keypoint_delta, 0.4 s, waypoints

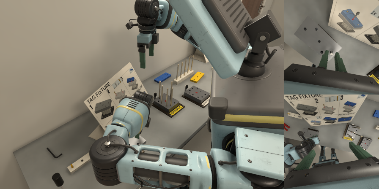R 13 364 728, 0 100 0, 32 0 95, 110. L -38 676 576, -13 99 4, 28 0 96, 21. Base. Camera 787, -2 61 79, 100 3 0

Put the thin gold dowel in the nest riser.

R500500500500500500500500500 L432494477499500501499500501 B500501500
